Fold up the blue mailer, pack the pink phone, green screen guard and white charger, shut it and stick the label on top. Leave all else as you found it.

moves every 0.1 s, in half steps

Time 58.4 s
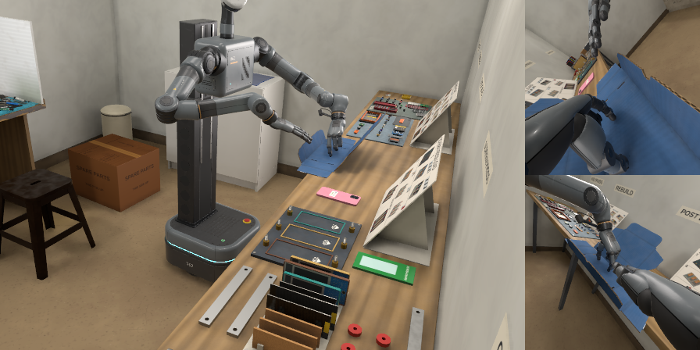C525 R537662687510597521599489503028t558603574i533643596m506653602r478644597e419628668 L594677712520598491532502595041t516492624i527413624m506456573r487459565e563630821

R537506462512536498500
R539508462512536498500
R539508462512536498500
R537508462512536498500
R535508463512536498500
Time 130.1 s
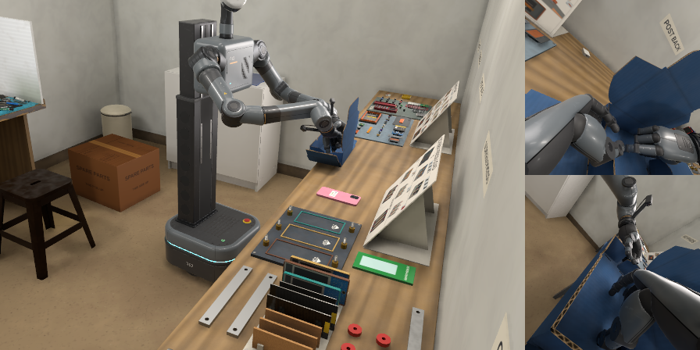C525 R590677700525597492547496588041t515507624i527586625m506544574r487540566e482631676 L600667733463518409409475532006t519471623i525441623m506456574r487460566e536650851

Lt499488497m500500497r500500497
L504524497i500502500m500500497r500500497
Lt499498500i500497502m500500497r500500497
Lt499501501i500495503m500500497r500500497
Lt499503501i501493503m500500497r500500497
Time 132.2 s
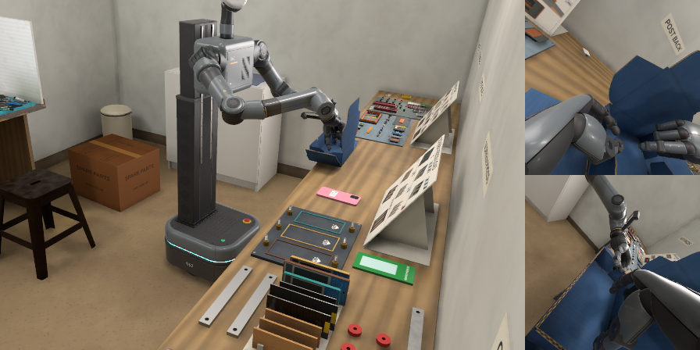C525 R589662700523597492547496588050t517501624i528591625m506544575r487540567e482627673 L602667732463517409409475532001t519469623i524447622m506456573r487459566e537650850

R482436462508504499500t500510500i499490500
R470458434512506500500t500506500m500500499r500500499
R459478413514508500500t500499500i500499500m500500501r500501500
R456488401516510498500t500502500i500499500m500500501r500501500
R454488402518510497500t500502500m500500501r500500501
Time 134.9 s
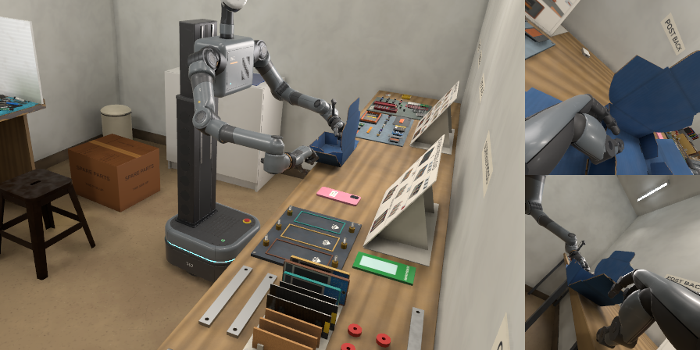C525 R560670654556570545550428548036t517511624i527582625m506544575r487540567e457639671 L602667732463517409409475532001t520468623i524446622m506456573r487459566e537650850

hold
hold
R508490511 L504522501499500496500t497503500
R513478522 L508522501497500490500t497504500i501489503m500500501
R514474528502502500500 L506522501497500494500t497505500i501487503r500501501
R514472528502504500500 Lt497506500m500500501
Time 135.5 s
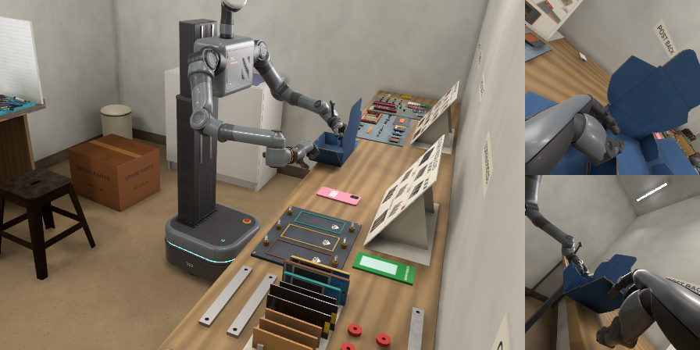C525 R562665659557569545551428547036t517511624i527582625m506544575r487540567e454641672 L603667731464517408407482533002t520469623i524445622m506456574r487460566e537650850

R514472526e477500497 Lt496506500i501485503
R516476524500502500500 Lt495507501i501483504
R512488514 L504524501i502481504
Lt494507501i502480504
Lt494506501i502480503
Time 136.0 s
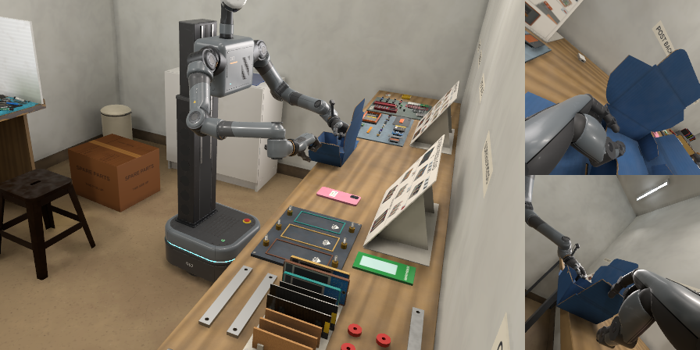C525 R563660663557569544551428547036t517511624i527582625m506544575r487540567e450641672 L602667731464517408407483533009t519473624i525440624m506456575r487460567e537650850

Lt493505500i502480502
Lt493505500i502480502
Li502480501
R510504499500500502500 Lt493505499i502481501
R510506497 Lt493505500i502481501
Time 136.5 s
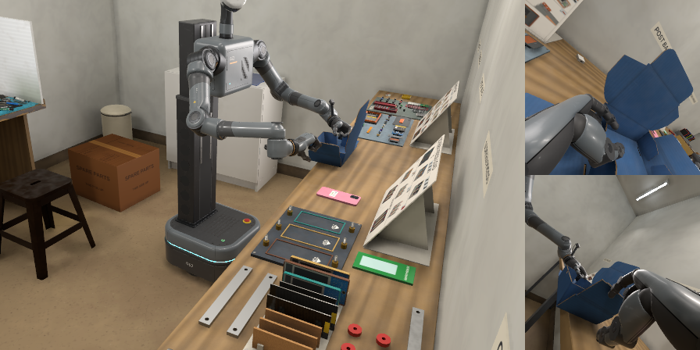C525 R564660663557569544551428547036t517511624i527582625m506544575r487540567e451641672 L602666731464517408407484533013t517474623i525434624m506456575r487460567e537650850

R510506497
hold
Lt498498500i500496501
Lt500493498i500504499m500500498r500500498
R513502508t500501500i500499500 Lt501492499i500506499m500500497r500500497
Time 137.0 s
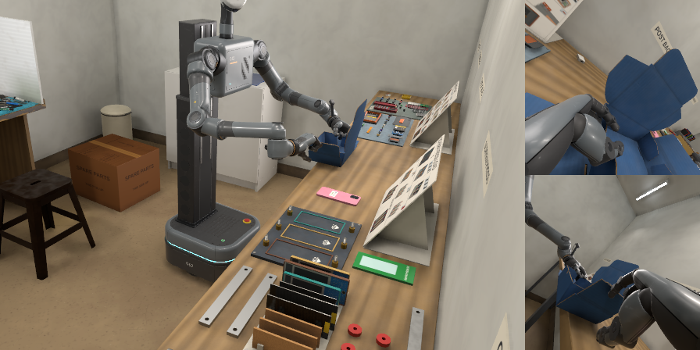C525 R564660663557569544551428547036t517511624i527582625m506544575r487540567e451641672 L602666731464517408407483533008t518471623i525438624m506456574r487460566e537650850

R521496523500496502500 Lt499497499
R527490536500494502500 Lt498502500i501493502m500500497r500500497
R528486538500494502500 Lt497505501i501490503m500500497r500500497
R528490538499490504500i500498500 Li501488503r500499498
R532496538499484506500t500505499i500494499m500500498r500500498 Lt497506501m500500499r500499500
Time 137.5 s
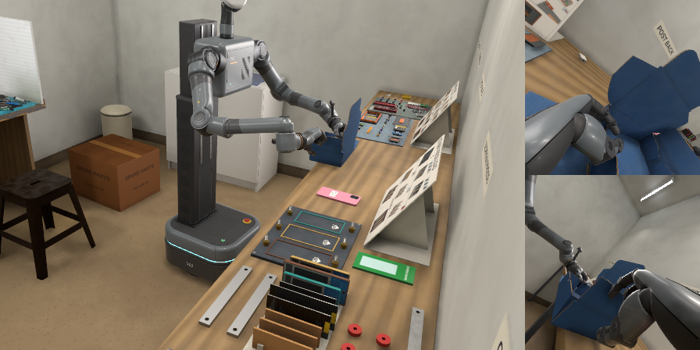C525 R570657674552571548549429551033t517512624i527579625m506544575r487540567e455641672 L603668732464517408407482533000t520468623i524446621m506456569r487460562e537650850

R534502538499482506500t500509499i499491499m500500497r500500497 Li501488503m500500502r500499501
R534504540497480507500t500501500i500502500m500499500r500500501 Lr500500502
R534508540497480507500t500497500m500500501r500500501 Lm500500503
R534514538499482506500i501508501m500500502 Lt497504501r500500502
R527514531499486504500i501507501
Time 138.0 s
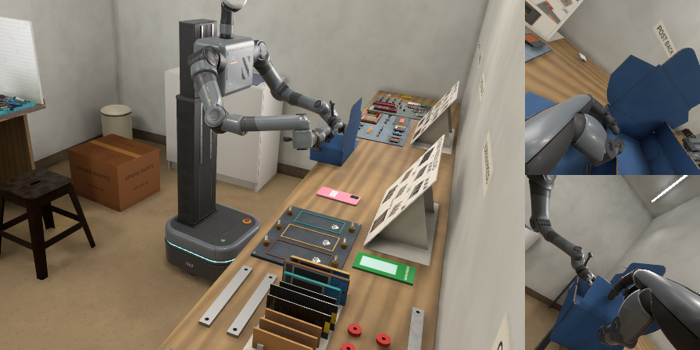C525 R577658684540574555543433560031t517513623i526577625m506544575r487540566e468637673 L603667731464517408407482533002t520469623i524446621m506456572r487459564e537650850

Ri501508501 L503522504m500500502r500500502
L503520504t497503501i501489504m500500502r500501502
R504506499 Lm500500502
L502520502503502504500t496504500i501489503r500500501
Lt495504500i501489502
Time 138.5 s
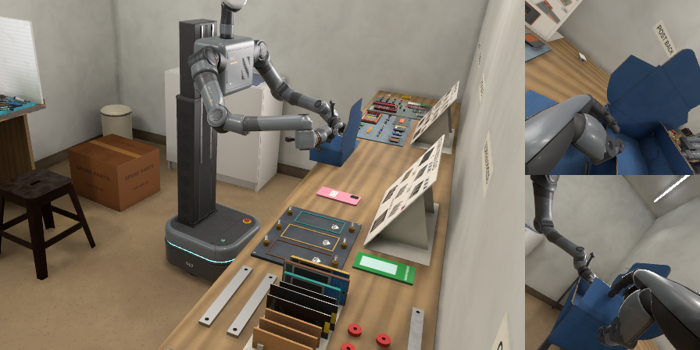C525 R577659685539574555542433561034t517513623i527582625m506544575r487540566e470637674 L603667732464517408407482533003t520469623i524443623m506456575r487460566e537650850

Ri500501499 Lt494505500i501487502
Ri500500499 Li501485503
L502522502t493506501i501484503
R506504499i500499500 Lt493507501i502484503
Lt492507501i501484503
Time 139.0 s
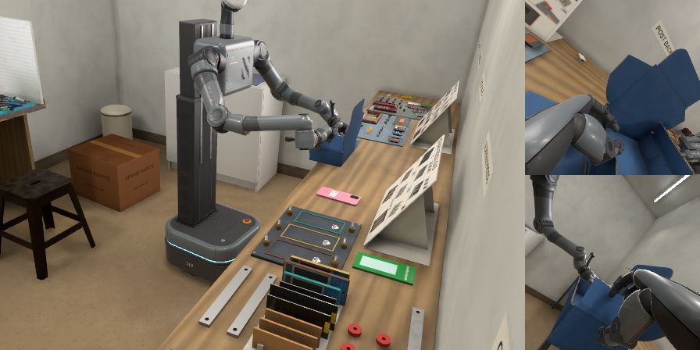C525 R577659686539574555542433561034t517512623i527582625m506544575r487540566e470637674 L602667731464517408407483533006t519470623i525439624m506456575r487460566e537650850

Ri500499500 Li501484503
Ri500498500 Lt492507500i501484502
hold
Lt492507500i501485501
Ri500498500
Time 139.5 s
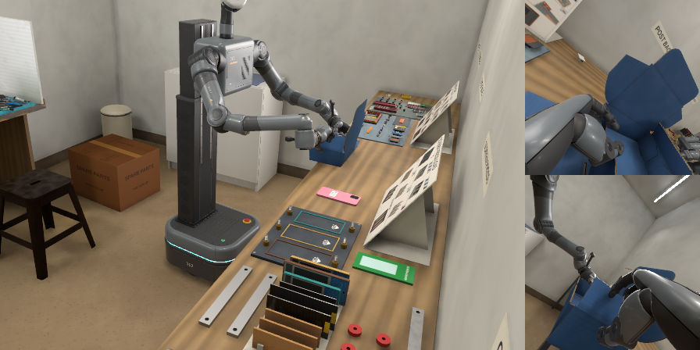C525 R577658686539574555542433561034t517512623i527581625m506544575r487540566e470637674 L602666731464517408407483534009t518471623i525435625m506456575r487460566e537650850

Ri500497500
Ri500497501 Lt492507500
Lt496503500i500494501
L505530505t499496499i500503499
L507532505t500491498i499509497m500500497r500500497
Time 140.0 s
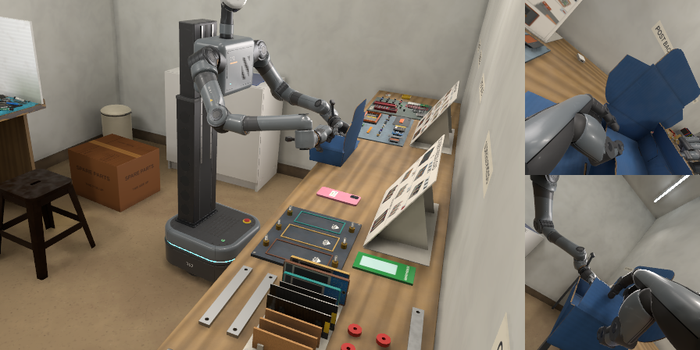C525 R577658686539574555542433561033t517512623i527580626m506544575r487540566e470637674 L603667732464517408407483534004t519468623i525441624m506456575r487460566e537650850

Lt500487496i499511496
L506524501t499490497i500506498m500500497r500500497
Li500501500m500500497r500500497
Ri500499499 Lt499496499i500499501m500500497r500500497
Lt499498500i500497502m500500497
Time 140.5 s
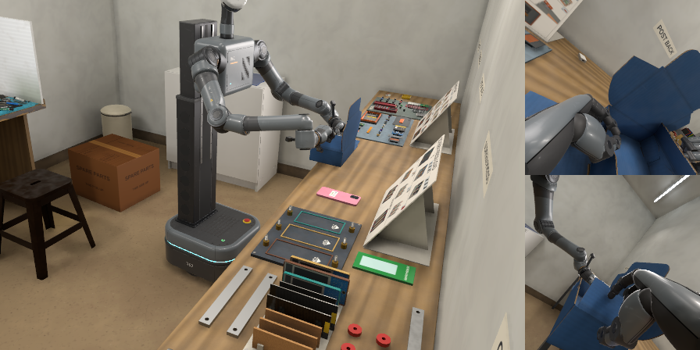C525 R577659686539574555542433561032t517512623i526579625m506544575r487540566e470637674 L603668732464517408407482533000t518461621i524449621m506456569r487459561e537650850

Lt499500501i500496502m500500497r500500497
Lt499502501i501494502m500500497
Lt499503501i501493502r500499498
Lt499504501i501492503m500499500r500499501
R506506501498500502500t500499500i500502500 Lt499505501i501491503m500500502r500500502
R509516507495500505500 Lm500500504r500500503
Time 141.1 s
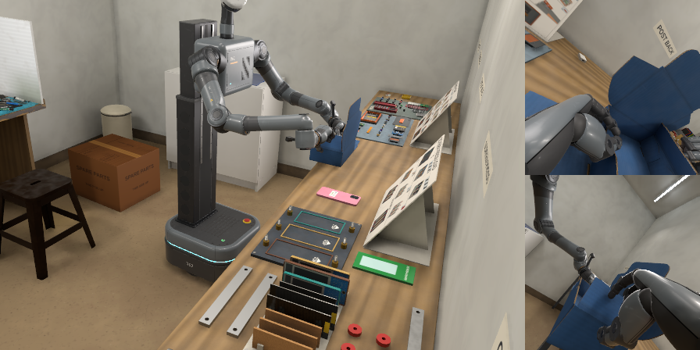C525 R577659686538575555542433561033t517512623i527579625m506544575r487540566e470637674 L603668732464517408407482533000t519463622i524448622m506456567r487459560e537650850

R514524514489502510500t500497500i500504500 L502520502m500501504r500501503
R517526518485502510500t500498500e503492495 Lt498504501i501491503m500500503r500500503
R517526518485502510500i500502501 Lm500500503r500500503
R516526516486502512500i500502501 Lr500500502
R514524514482502513500t500501500i500500501
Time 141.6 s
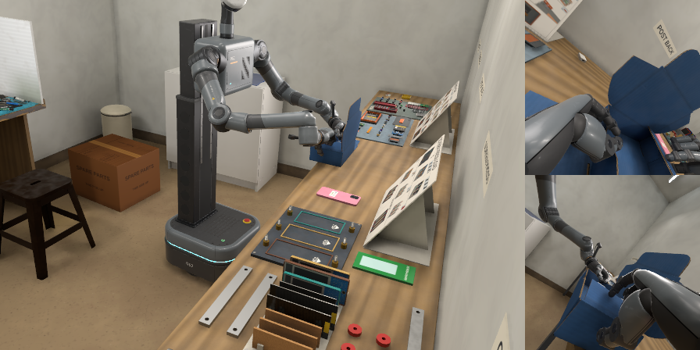C525 R580665690532583545549445568037t517510623i527584625m506544575r487540566e472635673 L603668732464517408407482533000t520465623i524447623m506456572r487459564e537649850

R511520508476502514500t500506500i499494500m500500499 Lm500500501r500500501
R509516505472502514500t501513499i499487498m500500497r500500497
R507516503472502516500t500507500i499493499
R506516501472502516500t500506500i499493499m500500497
R504514501474502514500
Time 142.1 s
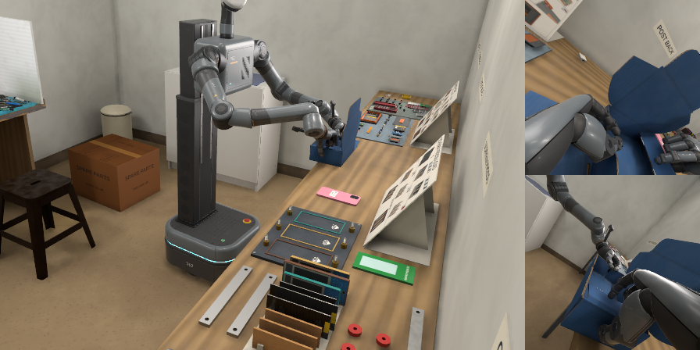C525 R581668691522594525555467577028t517516623i526578625m506544572r487540564e473631671 L603668732464517408407482533000t520465623i524447623m506456573r487459565e537649850

R504514499475504512500t501505500i500494500
R504514499477504511500t501505500 Li501491502m500500501
R504514497479504511500t501506500i500495500 Lt497504500
R504512497481504511500t501506499i500495499
R504510497481506509500t500506499i500495499 Lt497504501
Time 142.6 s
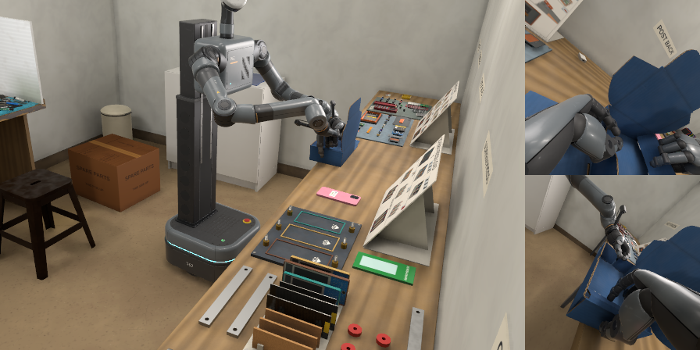C525 R580670690512599503560490580021t517521624i526573624m506544571r487540564e475628670 L603668732464517408407482533000t520465623i524448622m506456574r487459565e537650850

R501510496481506509500t500505499i500495500
R501510496481506509500t500505499
R504510497483506508500i500496500
R504510497483508506500t501506499i500495499
R501508496482512505500t501507500i500494499m500500499r500501499
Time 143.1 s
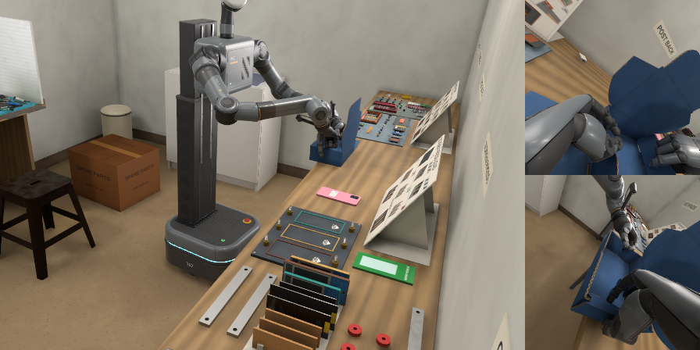C525 R580672689504599484565509575014t517526622i525568624m506544571r487540564e476626669 L603668732464517408407482533000t520465623i524448622m506456574r487459565e537649850

R501508494482514503500t501508499i500493499
R501508494482512503500t501508499i500492499r500500498e499492494
R501508494482512503500t501509498i500491498m500500499r500500499
R499508494482514503500t501510498i499490498r500500499
R499508492484512504500t501511497i499490497m500499499
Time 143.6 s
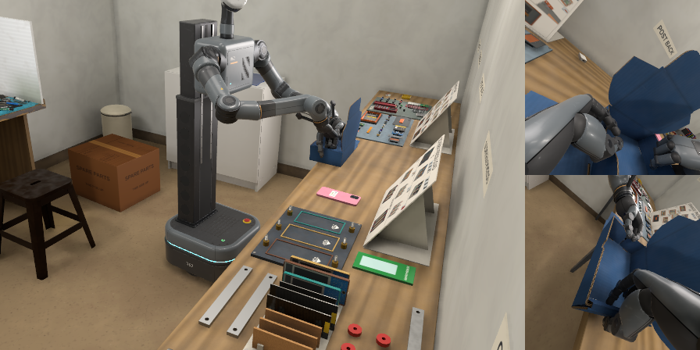C525 R579672688499594467573523564007t516531622i525563624m506545569r487541562e477624668 L603668732464517408407482533000t520465623i524448622m506456574r487459565e537650850

R501504492492508503500t502512497i499489497m500499499r500500499
R501502492t502513497i499489497
R501498490t502514496i499489496m500499498r500500499
R501496490500500500500t502515496i499488496r500501499
R501496492t502517495i499487495r500501499
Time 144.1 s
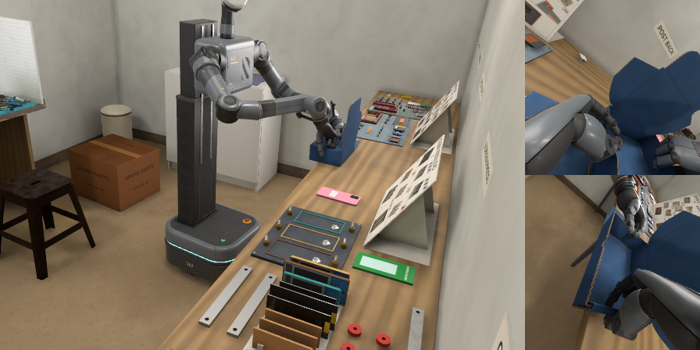C525 R578672688497593464575526561002t516534622i525559623m506546568r487541561e477624668 L604668732464517408407482533000t520465623i524447622m506456574r487459565e537650850

R503496492i499486495m500499499
Rt502517494i499485494m500499499r500500499
R503498493t502518494i499485494
Rt503520493i499485494r500500499
Rt503520492i499484493m500499499r500500499
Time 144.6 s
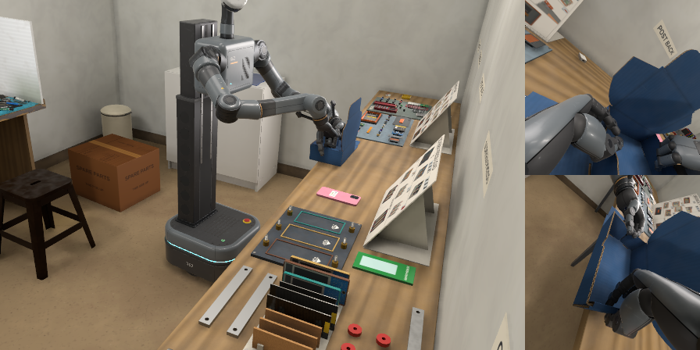C525 R578671687497593463575526561000t516536622i524557623m506545566r487542559e477624668 L604668732464517408407482533000t520465623i524447622m506456574r487459565e537650850

Rt503521492i499482492
Rt503522491i498481491r500501499
R503502493504500499500t503523490i498479490r500501499
R501502494514500496500
R501504492525498490500
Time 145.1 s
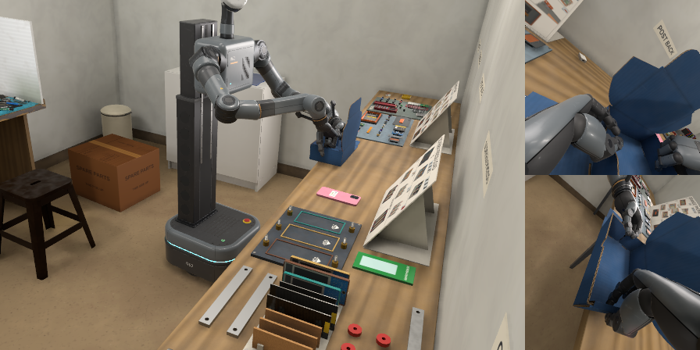C525 R578671687499595468575522562000t515537622i524556623m506545564r486543558e476624668 L604668732464517408407482533000t520465623i524447622m506456574r487459565e537650850

R501504490533498487500t504524490i498479490m500500499r500500499
R501502490535498487500
R501500490533498487500t505526489i498480490r500500499
R501502490533498487500
R501506490535498487500
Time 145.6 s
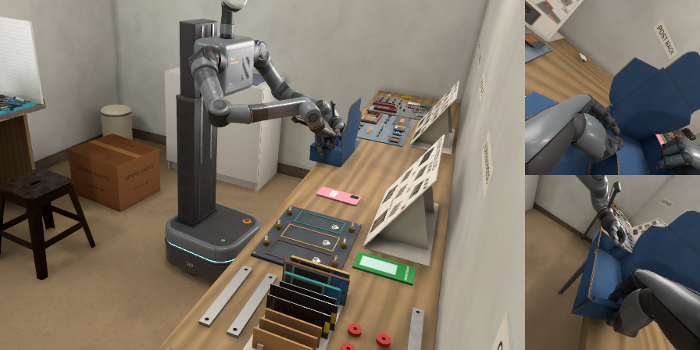C525 R578671687511599495575495566000t513537622i524554623m506547563r486543557e468628667 L604668732464517408407482533000t520465623i524447622m506456574r487459565e537650850

R500508488533498489500
R501516490523498493500
R503524492514500496500
R503530492t508527488i499483491
R503538492t507526489i498480489
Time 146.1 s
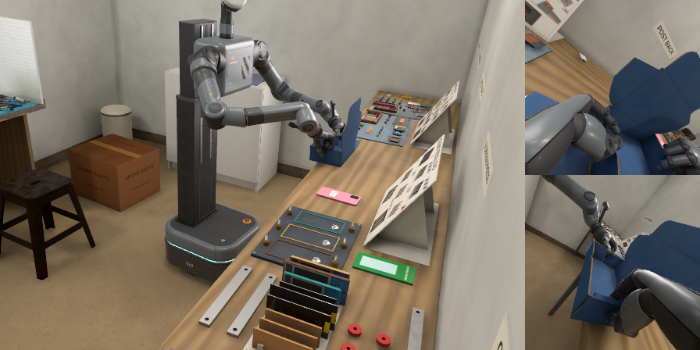C525 R578671687518598511573479566000t512536622i524553623m506548564r486543557e466631668 L603668732464517408407482533000t520464623i524445623m506456574r487459565e537650850

R503546492
R503550492
hold
R501552490
hold
hold
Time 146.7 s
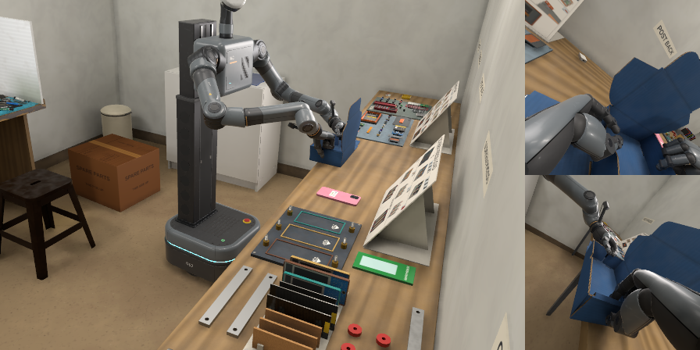C525 R578671687520598510572479566000t512536622i524552622m506548564r486543557e466632668 L603668732464517408407482533000t521463623i524443623m506456574r487459565e537650850

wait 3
R501544492
R501538490
R503530490
R503524490
R503520490
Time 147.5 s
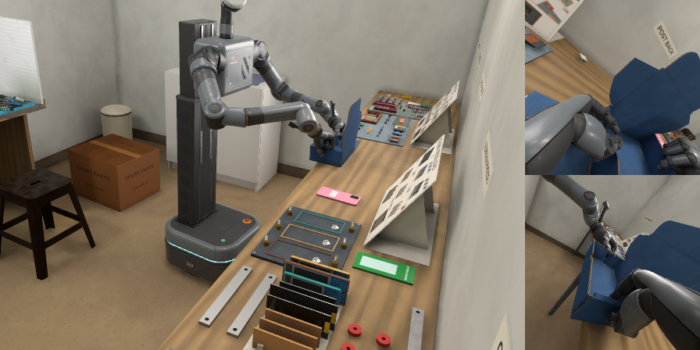C525 R578671687518598511573480566000t512536622i524552623m506548564r486543557e466631668 L603668732464517408407482533000t521464623i524444623m506456574r487459565e537650850

hold
R503522492
R503526492
R503532490 L502522498
R503538490
R503546490
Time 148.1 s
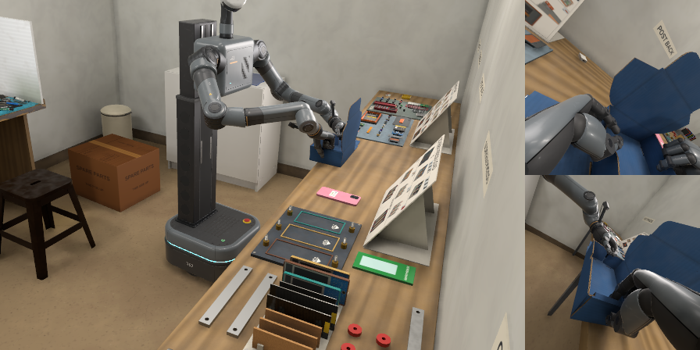C525 R578671687519598511572479566000t512536622i524552623m506548564r486543557e466631668 L603668732464517408407482533000t521463623i524444623m506456574r487459565e537650850

R503550490
R501552490
hold
hold
Lt496500500i500501500m500500499
L505524495t497499500i500502500m500500497r500500498
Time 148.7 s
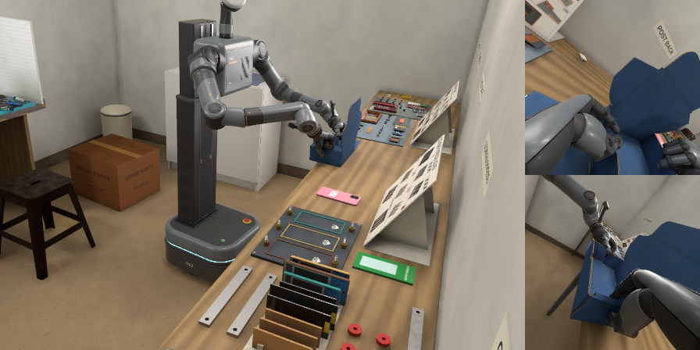C525 R578671687519598510572479566000t512536622i524552623m506548564r486543557e466632668 L603668732464517408407482533000t521462622i524444623m506456574r487459565e537650850

L507524495r500500497
L507524495m500500497
Lt496500500m500500497r500500497
Lt496499500i500499501m500500497
hold
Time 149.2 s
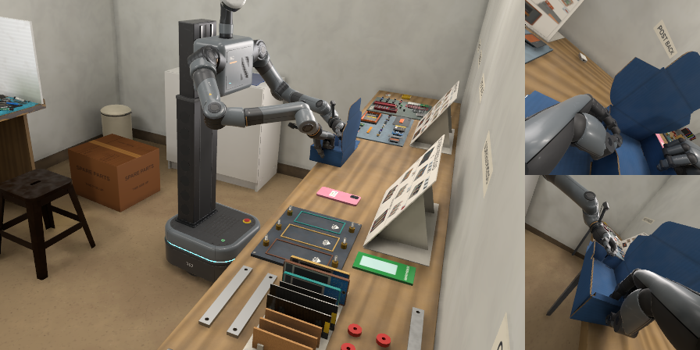C525 R578671687519598510572479566000t512536622i524552623m506548564r486543557e466632668 L603668732464517408407482533000t521461622i524447623m506456569r487459561e538650849

hold
Lt497500500m500500499r500499499
Lt497501500r500499500
Rt507525490i498482490 Lt497502501i500498501m500500501r500500501
Rt507521493i499486493 Lm500500503r500501502
Rt506517494i499489495 Lt497503501i500497501r500501503
Rt506515495i499491496 Lt497503500m500500503
Rt505514496i499493497 Lm500500502r500500502
Rt505513496i499494497 Lm500500502r500500502
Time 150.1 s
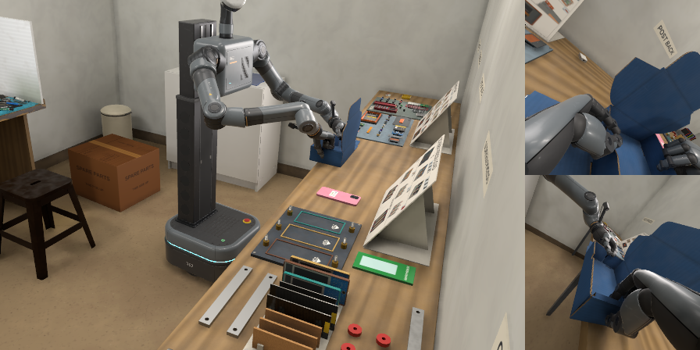C525 R578671687520598510572478566000t513535623i524553623m506548564r486543557e466632668 L603668732464517408407482533000t520461623i524446624m506456572r487459564e538650849

Rt505512497i500495498
Lm500500501
Rt505511497 Lm500500501
Ri500496498
Lr500500501
Rt505514496i499493497 Li500496501
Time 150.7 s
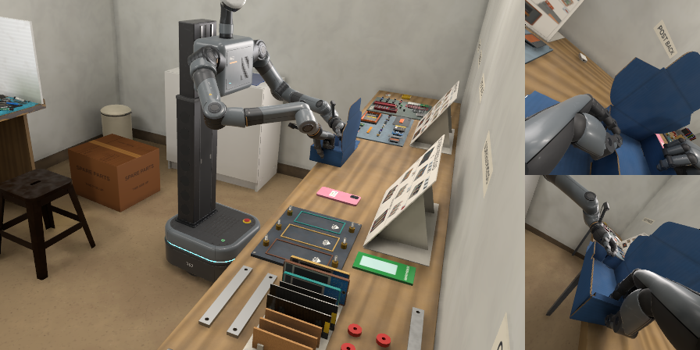C525 R578671687520597510572478566000t513534623i524553623m506547563r486543557e466632668 L603668732464517408407482533000t520461623i524446624m506456573r487459565e538650849

Rt506523492i499485492m500497501r500500501
Rt507528489i498479489
Rt507528488r500500499
Rm500498500r500500499
R501554490
R501556490
R501558490
R501560490
hold
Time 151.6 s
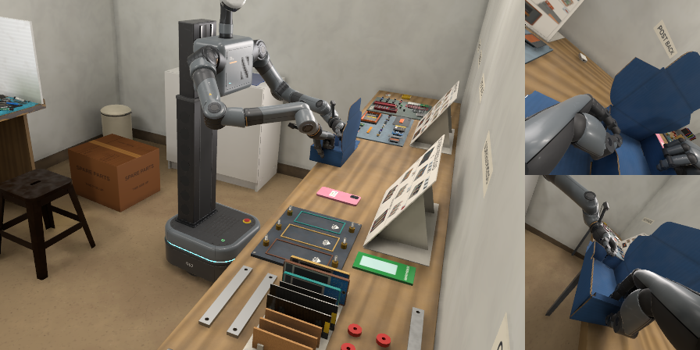C525 R578671687520597510572478566000t512535622i524552622m506547563r486543556e466632668 L603668732464517408407482533000t520461622i524446624m506456573r487459566e538650849

hold
hold
Rt507525491i499484491 L507524493500500498500
Rt507522492i499486492 L509524493497500492500
Rt506521493i499487494
Rt506520493i499489494 L509524495
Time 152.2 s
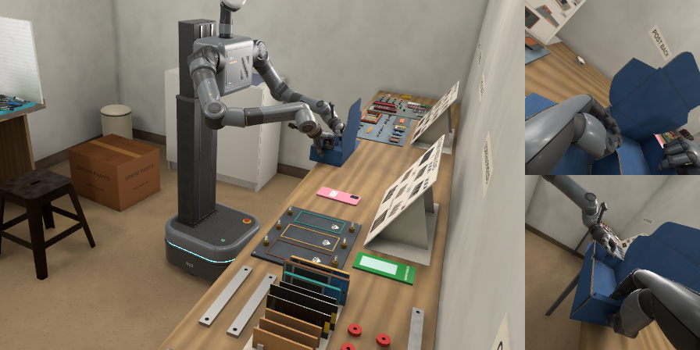C525 R578671687520597510572478566000t513535623i524552622m506547563r486543556e466632668 L603668732465516408407487534000t521461623i524446624m506456573r487459566e537650849

Rt506519494i499489495
Rt506518494i499490495
hold
Rt506517495i499491496
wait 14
R498562488
R498562486t507524491i499484492
Rt507528488i498481489
R498562484
Rt507528488i498481489
hold
hold
hold
hold
R500562488t507525490i499483491
R501562490t507523491i499485492
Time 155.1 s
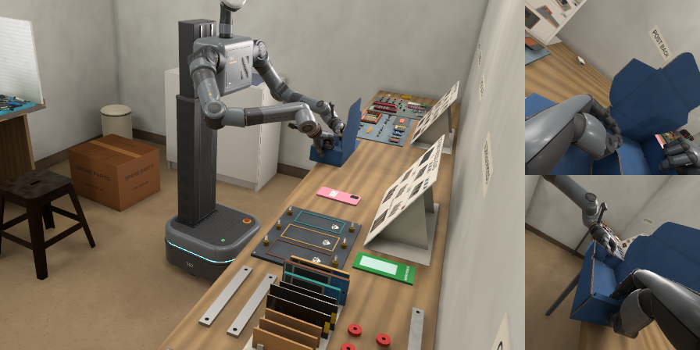C525 R578671687520597510572478566000t512535622i524552622m506547563r486543556e466632668 L604668732465516408407488534000t521461623i524446624m506456573r487459566e537650849

R503562493t507521492i499487493
R503562495t506520493i499488494
R504562497
R504562497t506520494i499489495
Rt506519494i499490495
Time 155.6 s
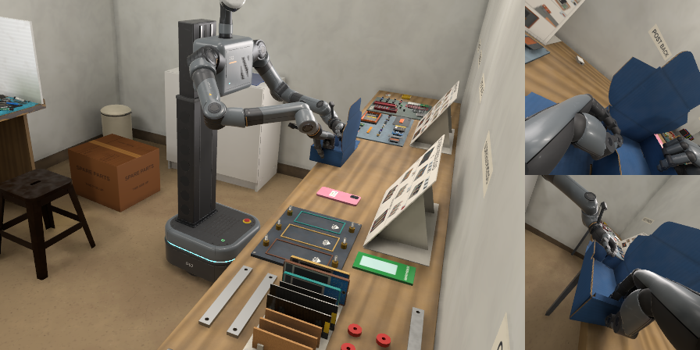C525 R578671687520597510573478565000t512534623i524551622m506547563r486543556e466632668 L603668732464516408407488534000t521461623i524446624m506456573r487459566e537650848

R504562499 L510524497
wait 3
R501562496t507523492i499488494 L510520497502500500500
Ri499487494 L512518496
R501562494t507524492 L512516496500500498500
R501562492i499487493 L511514494500500498500
